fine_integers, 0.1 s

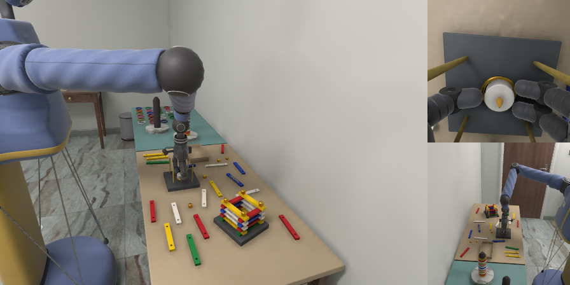R 631 -205 29, 0 0 -100, 6 100 0, 38, tips 0 -32 158, 15 29 161, -15 29 160. Base. Camera 355 -1170 644, 38 84 -40, 92 -39 5
63096,-20536,2877,909,31361,20,3795,0,-3169,15831,1517,2890,16062,-1517,2862,16021,0,0,0

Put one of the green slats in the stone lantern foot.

63093,-20546,2878,910,31364,20,4090,0,-3239,15839,1517,3150,16055,-1517,3123,16018,5,15,0
